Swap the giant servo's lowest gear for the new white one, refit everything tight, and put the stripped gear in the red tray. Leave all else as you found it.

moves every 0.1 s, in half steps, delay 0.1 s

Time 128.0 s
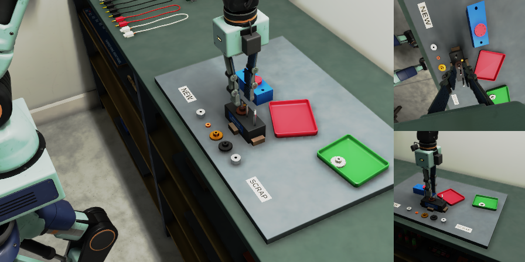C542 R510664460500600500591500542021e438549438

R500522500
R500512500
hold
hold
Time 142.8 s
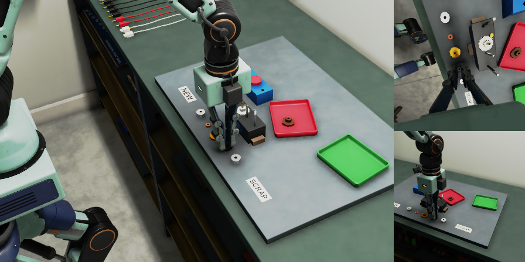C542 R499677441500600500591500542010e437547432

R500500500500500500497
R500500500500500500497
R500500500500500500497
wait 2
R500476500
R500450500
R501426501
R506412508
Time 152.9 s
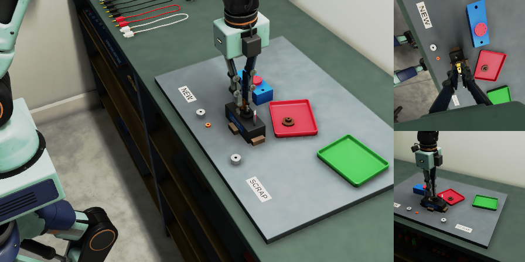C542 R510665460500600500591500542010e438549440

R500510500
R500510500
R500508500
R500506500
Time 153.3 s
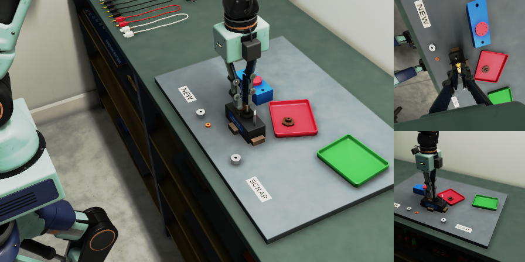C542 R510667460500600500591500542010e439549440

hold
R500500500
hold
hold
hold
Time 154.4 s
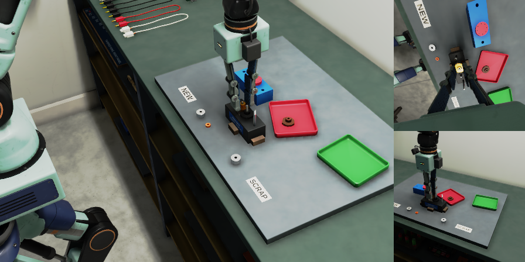C542 R510667460500600500591500542020e439549440

hold
R500488500
R497466500
R480456500
R455462500
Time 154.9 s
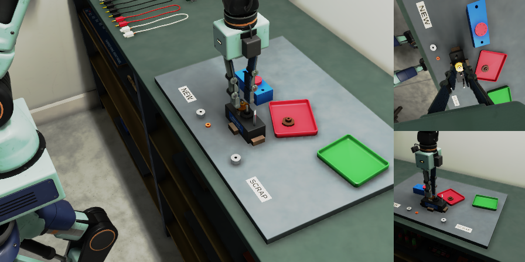C542 R510663460500600500591500542020e437548439

R431482502
R417506502
R429538500499502501500
R458568500
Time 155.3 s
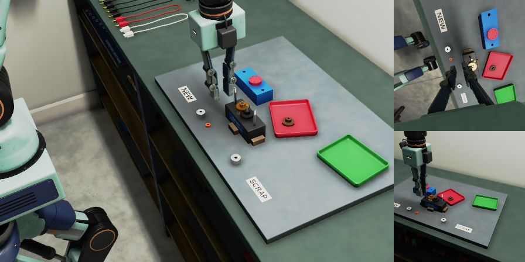C542 R496659460501600500591499542021e426542437

R483576500
R494558500
R497534500
hold
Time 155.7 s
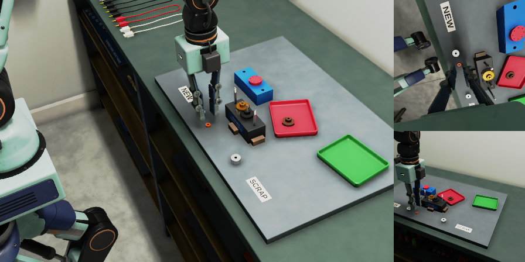C542 R491673460500600500591500541021e429544439

hold
hold
hold
R500514500
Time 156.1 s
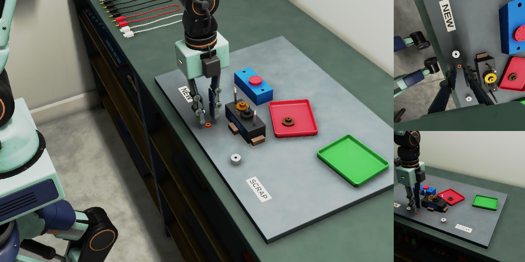C542 R490675460500600500591500541021e430544440

R500526500
R501526501
R500520500
R500512500
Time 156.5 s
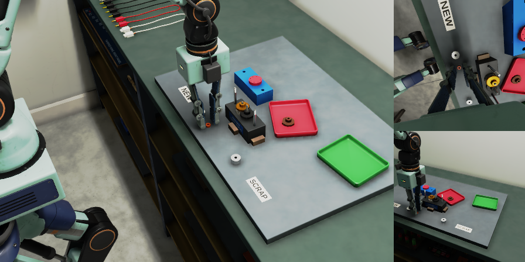C542 R491679460500600500591500541020e433546441

hold
R500502500500500500488
hold
hold
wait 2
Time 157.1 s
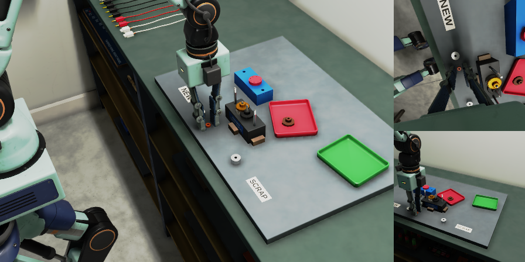C542 R490680460500600500591500541020e433546441

hold
hold
hold
R501502499500500500497
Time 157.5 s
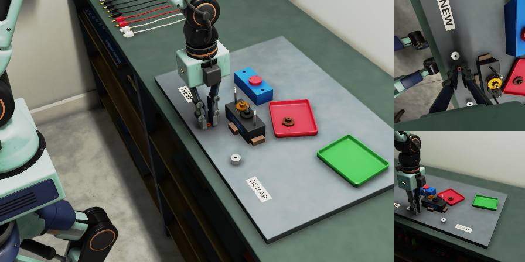C542 R491680460500600500591500541011e433546441

R501502499500500500497
R500502500500500500497
R500502500500500500497
R500502500500500500497
R500498500500500500497
R500478500500500500497
R500452500500500500504
R503424500
R511408500
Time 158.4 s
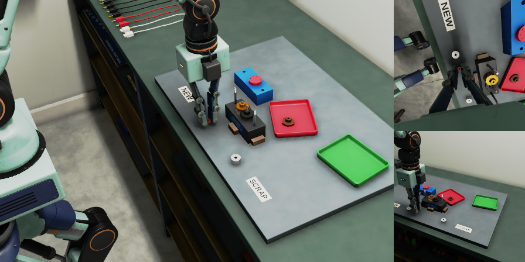C542 R491675460500600500591500541011e430545440

R535420498
R562444500
R581476498
R581502498
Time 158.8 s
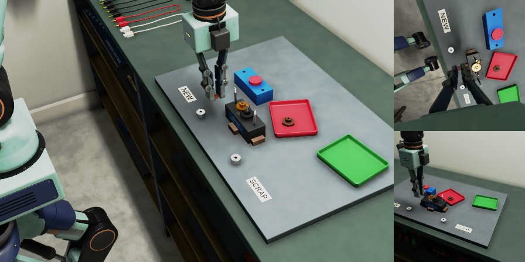C542 R498659460500600500591500541011e427543438

R558522498
R528532500
R508522500
hold
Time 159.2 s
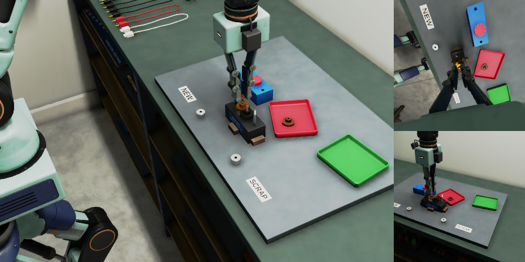C542 R510662460499600500591501541011e437548440

hold
hold
hold
R500502500
hold
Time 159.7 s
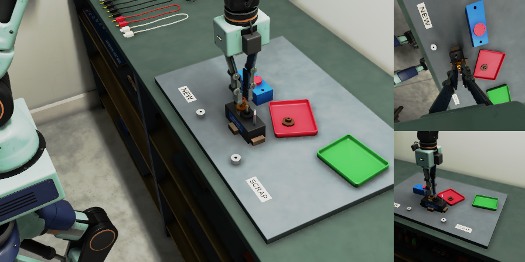C542 R510663460500600500591500541011e437548440

R500506500
R500508500
R500508500
R499508501
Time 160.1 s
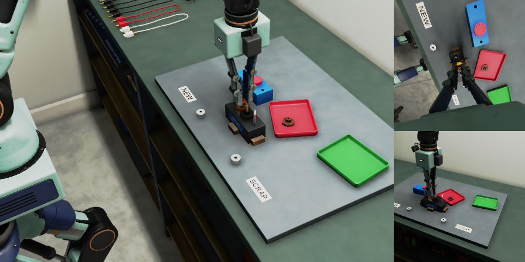C542 R510664460500600500591500541011e438549440

R499510501
R500510500
R500500500
hold
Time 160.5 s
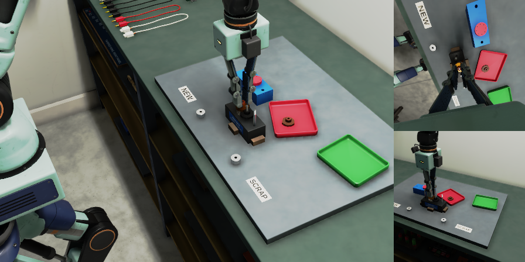C542 R510665460500600500591500541011e438549441

hold
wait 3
R500500500500500500510
hold
hold
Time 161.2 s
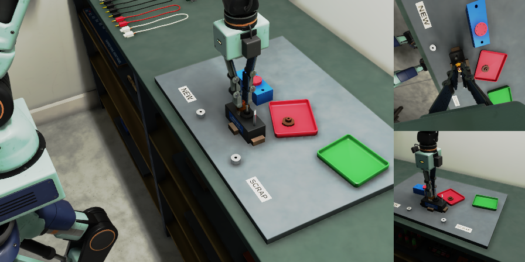C542 R510665460500600500591500541011e438549441

hold
R501498501
R501480501
R501460507500500500536
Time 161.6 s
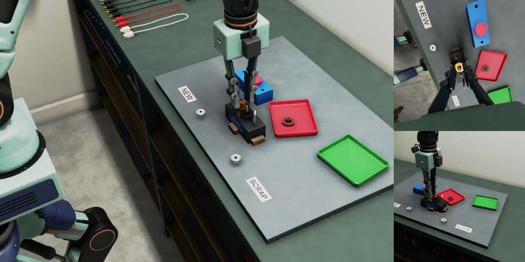C542 R510665460500600500591500541021e438549441

R509462531
R519476561
R526492588500498500500
R530500600
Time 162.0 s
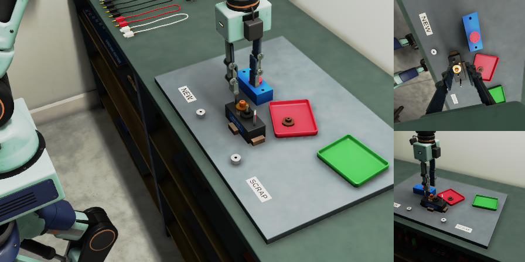C542 R512658467500600500591500541044e437549443

R527516598500498500500
R524530583
R514540551501498499500
R506544523
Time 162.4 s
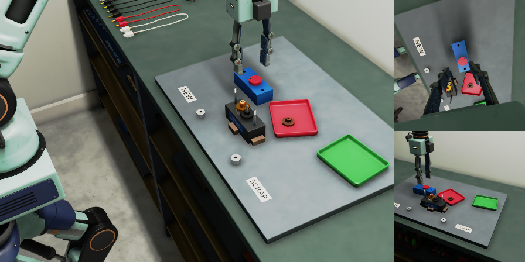C542 R518661487500600499591501542057e445558453

R503530506
hold
hold
R499500499
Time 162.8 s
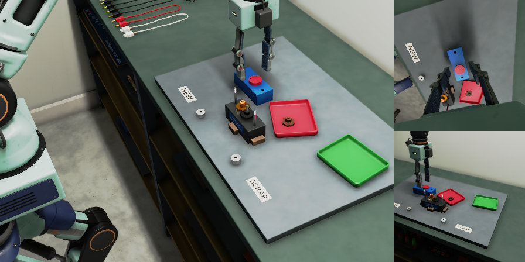C542 R519667490500600500590500543057e447561455

hold
hold
R500510500
R500522500
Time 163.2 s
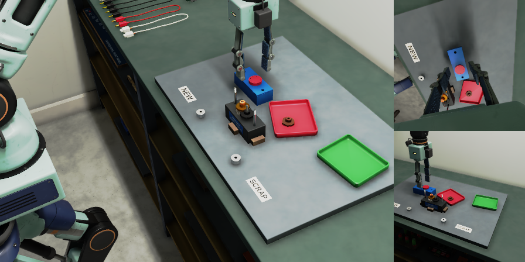C542 R519667490501600500590500543057e447560455

R500532500
R500530500
R500528500
R500524500
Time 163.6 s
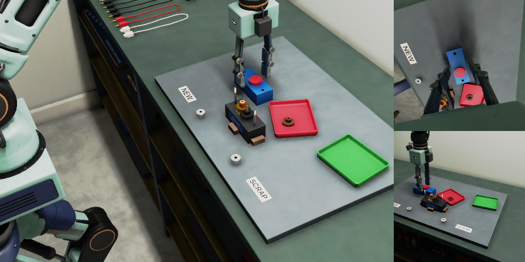C542 R519673490500600500590500543057e449562456

R500514500
hold
hold
R500500500501500501480
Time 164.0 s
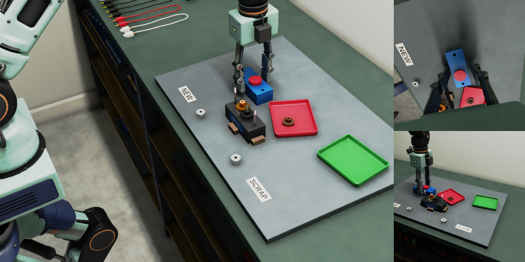C542 R519676490500600500590500543057e450563456

hold
hold
hold
hold
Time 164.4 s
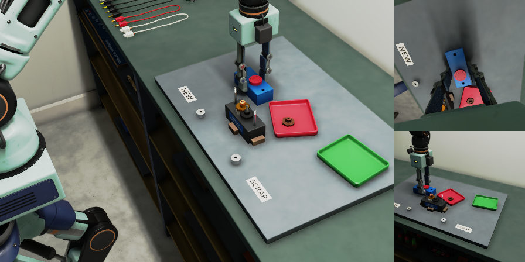C542 R519676490500600501590500543044e450563456

hold
R500500500500500500491
hold
hold
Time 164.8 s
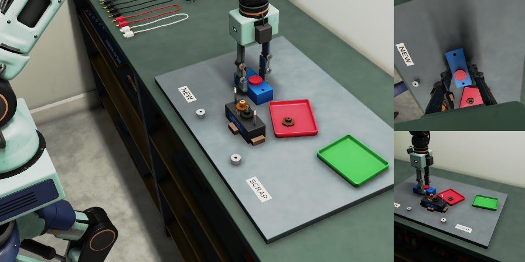C542 R519676490500600501590500543043e450563456

hold
hold
R500478500
R500452500
R500424497
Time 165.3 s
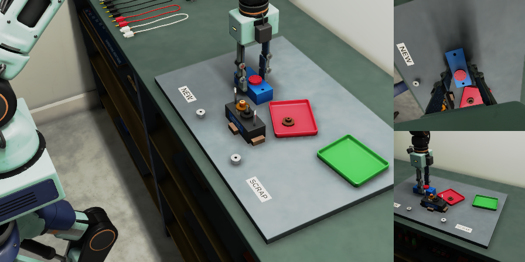C542 R519674490500600501590500543043e449563456

R497412492
R493420470499502501500
R489442443
R483468421
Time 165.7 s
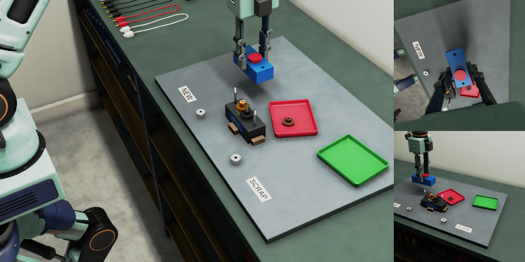C542 R518657487500600500591500542043e444557452

R479488405
R479498402
R479502408497502500500
R483514429
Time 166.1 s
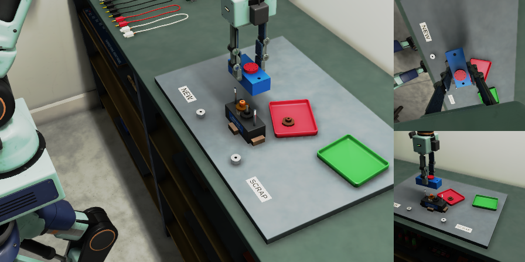C542 R514653468500600501591500542043e437549443

R490528459
R497534480
R500530494500500500500
R500518500
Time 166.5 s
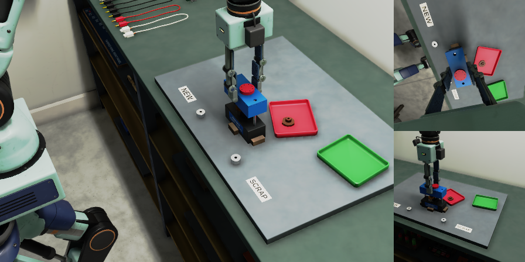C542 R512658457500600500591500541043e436548440

R499508501
hold
hold
hold
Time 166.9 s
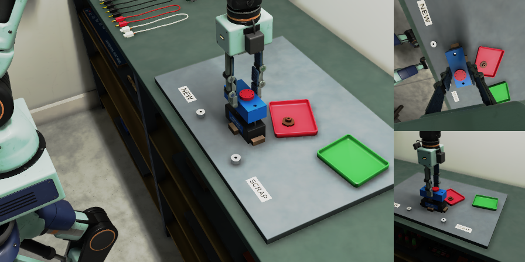C542 R511661457500600500591500541043e437548440

hold
R500502500
R500506500
R500510500
R500510500
R500510500
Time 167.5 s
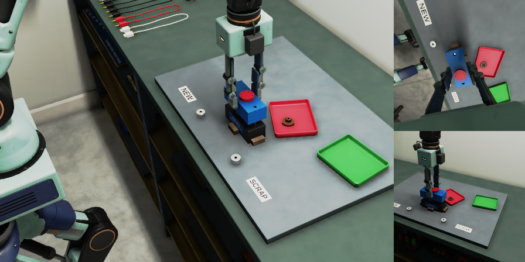C542 R511662457500600500591500541043e437548440

R500510500
R500510500
R500512500
R500512500
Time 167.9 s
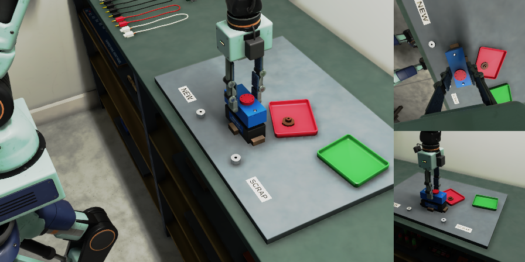C542 R511665457500600500591500541043e438549441

R500510500
R499510499
hold
R500500500
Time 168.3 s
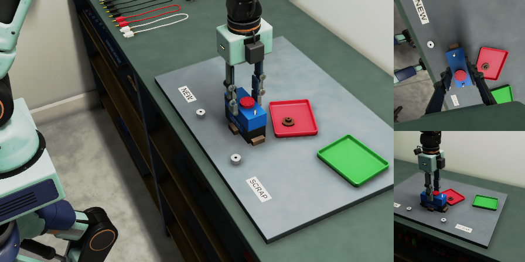C542 R511667457500600500591500541043e439550441

R500498500
hold
hold
hold
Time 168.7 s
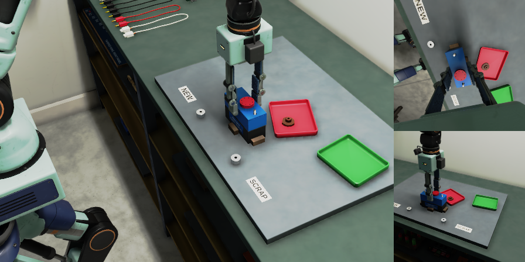C542 R511666457500600500591500541043e439550441

hold
R500500500500500500514
hold
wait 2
R500494500
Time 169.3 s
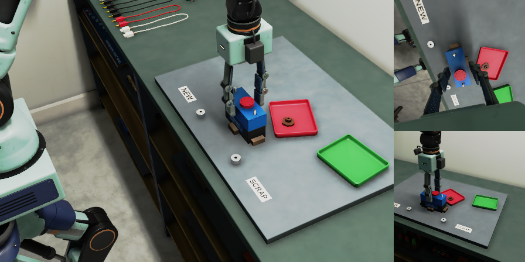C542 R511666457500600500591500541057e439550441

R500478500
R496462501500500500474
R484458507
R468466516
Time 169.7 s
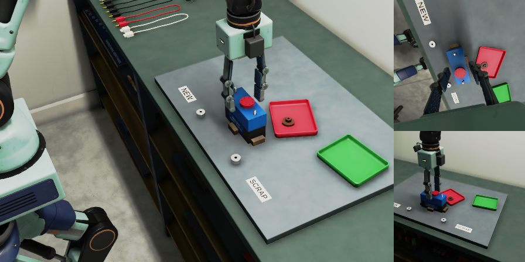C542 R511662457500600500591500541057e437548440

R441484528
R419498538
R414510541
R421526537
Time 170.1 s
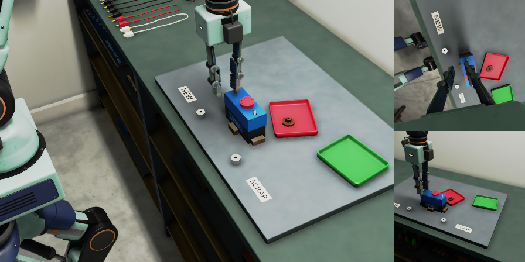C542 R499658463500600500591500541031e427543440

R446554526
R472572514
R489564506
R496542501
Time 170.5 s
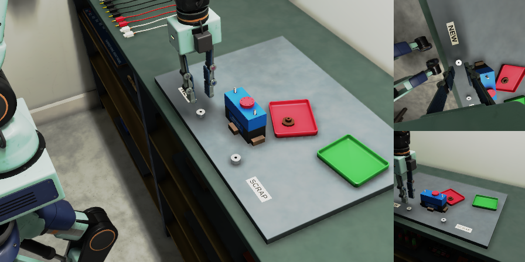C542 R487668469500600499591500541031e425543442

R500520500
hold
hold
R503512500
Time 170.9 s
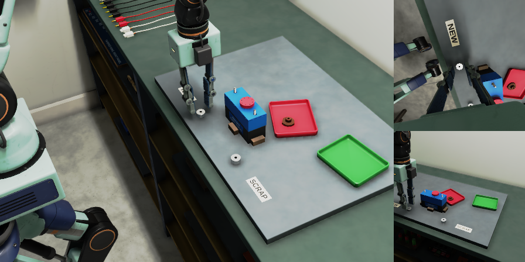C542 R486674469500600500591500541031e428544444

R503526500
R500528500
R499520499
R500510500
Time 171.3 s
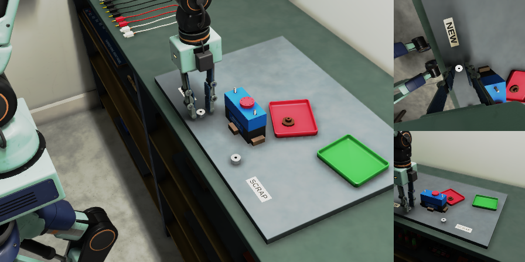C542 R487678469500600500591500541031e430546445

hold
hold
R500500500500500500484
hold
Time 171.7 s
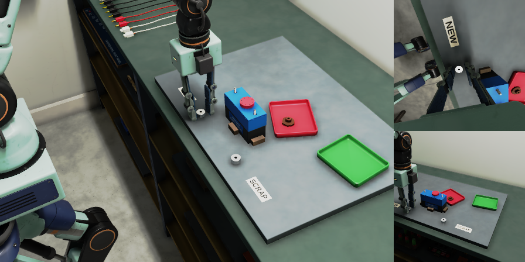C542 R487679469500600500591500541031e431546445

hold
hold
hold
hold
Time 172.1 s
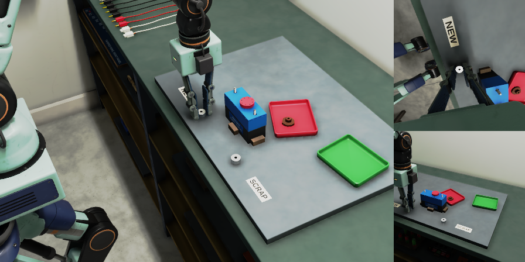C542 R487679469500600500591500541020e431546445

R500500500500500500493
R500500500500500500504
hold
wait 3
R500478500
